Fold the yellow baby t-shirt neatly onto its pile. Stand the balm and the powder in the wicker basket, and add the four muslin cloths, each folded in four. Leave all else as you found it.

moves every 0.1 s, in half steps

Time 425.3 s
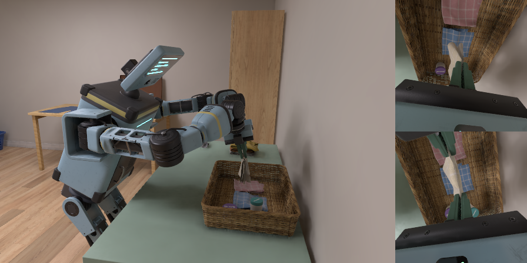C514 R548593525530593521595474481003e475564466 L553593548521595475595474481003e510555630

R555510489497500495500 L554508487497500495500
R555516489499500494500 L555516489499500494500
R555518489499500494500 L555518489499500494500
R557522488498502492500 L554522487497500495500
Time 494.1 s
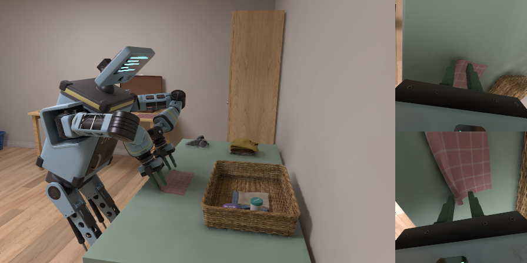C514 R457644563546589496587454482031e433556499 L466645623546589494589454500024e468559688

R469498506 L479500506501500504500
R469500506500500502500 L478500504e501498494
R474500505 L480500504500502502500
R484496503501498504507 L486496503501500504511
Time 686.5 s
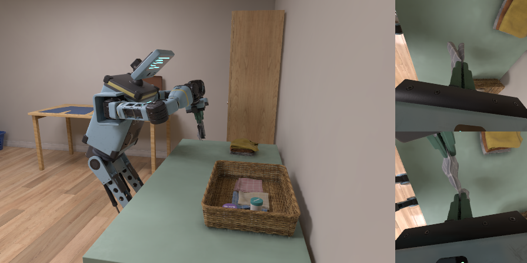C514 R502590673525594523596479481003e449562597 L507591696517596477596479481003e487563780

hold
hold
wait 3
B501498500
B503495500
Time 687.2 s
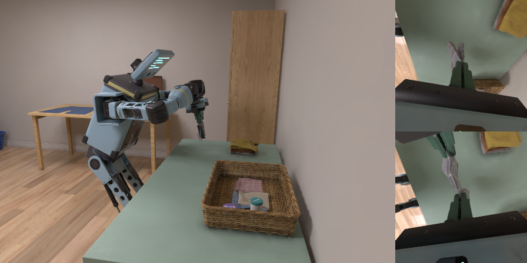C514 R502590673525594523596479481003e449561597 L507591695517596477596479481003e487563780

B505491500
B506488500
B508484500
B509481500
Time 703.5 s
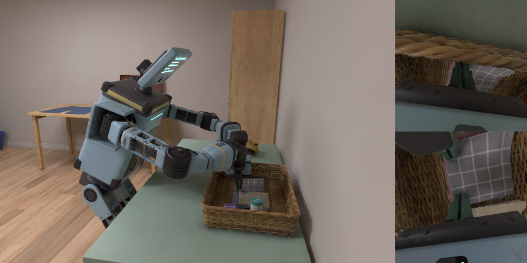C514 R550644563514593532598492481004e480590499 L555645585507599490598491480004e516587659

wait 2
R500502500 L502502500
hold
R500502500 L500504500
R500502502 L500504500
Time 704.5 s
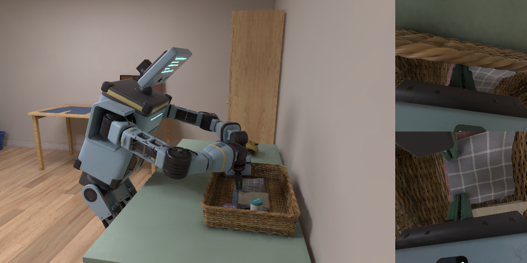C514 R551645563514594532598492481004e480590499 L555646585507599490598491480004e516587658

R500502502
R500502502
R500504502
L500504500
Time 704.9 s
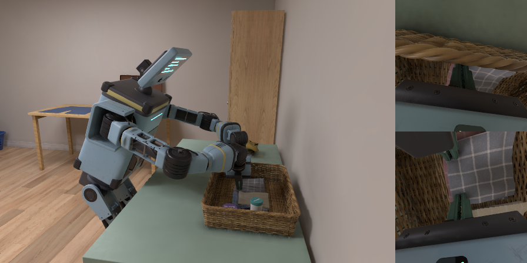C514 R551646563515593532598491481004e480590499 L555646585507599490598491480004e516587658

R500502500
hold
hold
R500484498500500500504 L500484500500500500504
R500466498500500498505 L500466500500500498505
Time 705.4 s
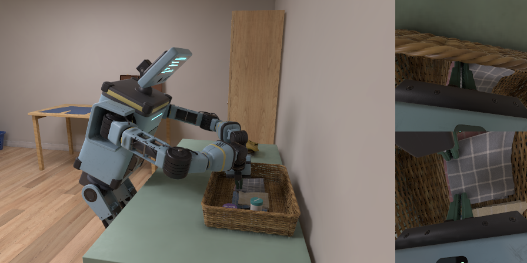C514 R550643563515594532598491481008e480590499 L555644585507599490598491480008e516587659

R500454498 L500454500
R496452499 L496452501
R496450499500502498500 L496450501
R496448499498502498509 L496446503498500498510
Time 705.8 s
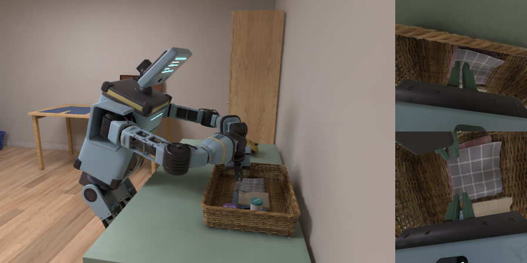C514 R550633563517593532597490480015e480585497 L554633585508599489598490480014e517582660

R492446500498500498500 L493446503497500496500
R487442505497500496508 L486444503497500496507e503470518
R476442505497500496500 L476442505495500497500
R467440506497500496507 L467438506495500497508
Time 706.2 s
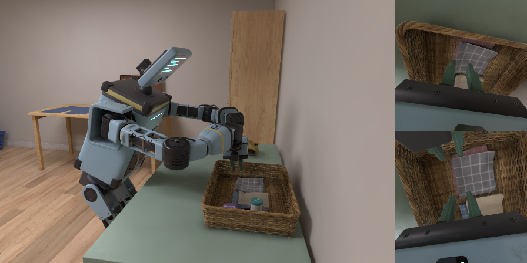C514 R546621563519594530597487480031e480579494 L550621586511598486597487481031e518576664

R459440508497500496500 L459438510495500497500
R453434511497500496508 L453434509495502497508
R447432510495500497500 L447432512
R447436510495500497500 L445436513498500498500
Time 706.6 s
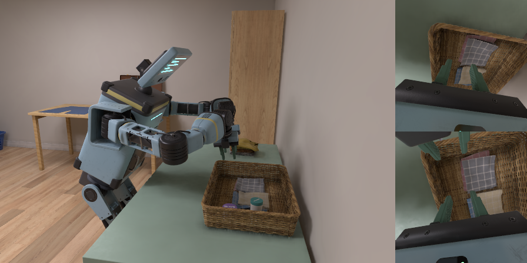C514 R535606566522594527597483480040e478573490 L540606588513598484597484480041e518571670

R467460508 L465460509498500498500
R489486504 L488488502
hold
hold
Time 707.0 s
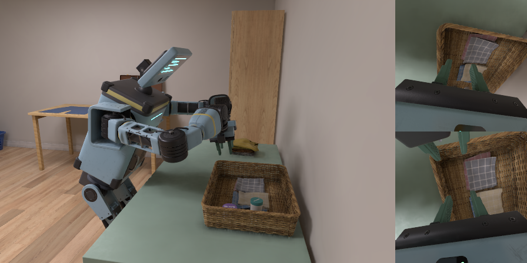C514 R533603566522594527597483481040e478570489 L537603589514598483597483480041e518569672

R478492480500500500509 L486492525498498500508e497492527
R454484462498500500517 L473482550498494500517
R445478456498502498500 L467478561498494500500
R445480456498502498511 L467480559498494500510
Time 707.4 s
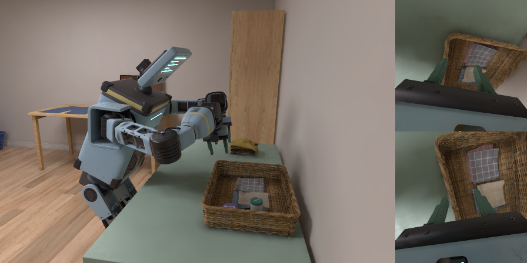C514 R523599559523594526596481480064e472569483 L532600599515597482597482484064e517568680

R446480453 L469480559498494500500
R447480455498500500508 L469480559498494500509
R447480455498502500500 L467478559498494502500
R447480455498502500509 L467480561498494502509
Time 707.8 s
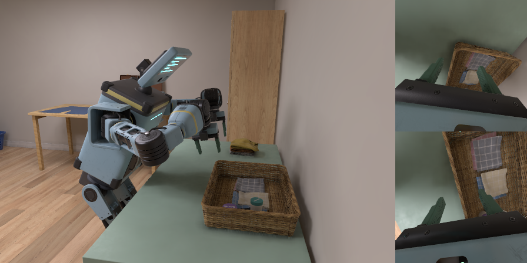C514 R512595549524594524596481479081e462567474 L524595612515597481598482489082e513567693

R447480455 L469480561498494500500
R447480455496500501509e445480466 L469480559498494500509
R447480455 L469480559500494502500
R447480455498502500509 L469480559500494502508e468484557
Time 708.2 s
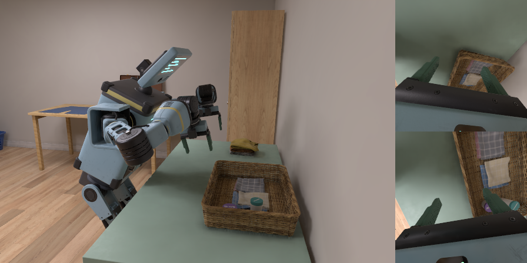C514 R501591539525594522596480479099e449564466 L518591624516597480598482494100e508566705

R447480455498502500500 L469480559498494500500
R447480455498502500508 L467478559498494500509
R447480455 L467480559498494502500
R451482458498500500500 L472482554498494502500
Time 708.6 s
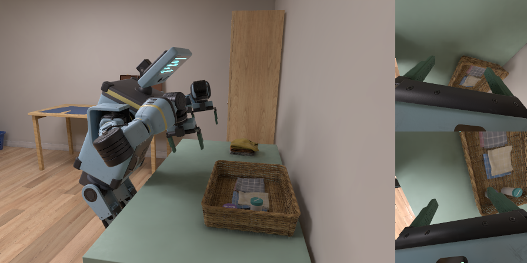C514 R489586529526594521595479478110e434563460 L510586637517596479598483499110e499563718

R468488473 L482488534
R490496492498500502500
hold
hold
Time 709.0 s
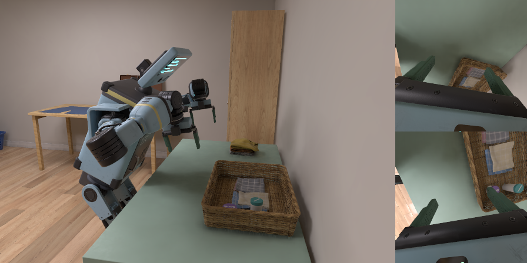C514 R487585527525595520596480479110e429562459 L509585640517596479599483500110e495563722

L500500500
hold
hold
R500500498 L500500500
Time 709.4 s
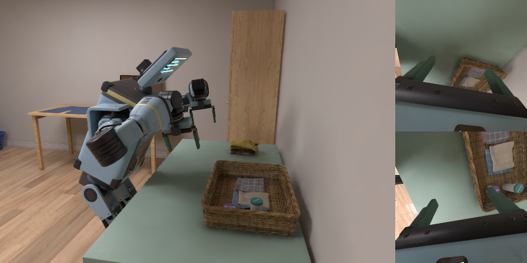C514 R486585527525595520596480478110e430562459 L509585640517596479599483500110e495563722

hold
hold
hold
hold
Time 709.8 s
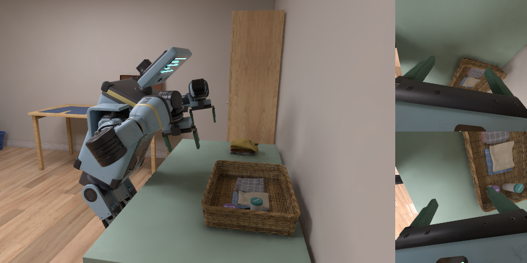C514 R486585527525595520596480478110e429562459 L509585640517596479599483500110e495563722

hold
hold
hold
hold
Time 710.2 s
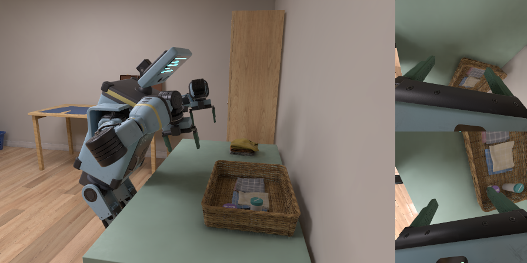C514 R486585527525595520596480478110e429562459 L509585640517596479599483500110e495563722

done
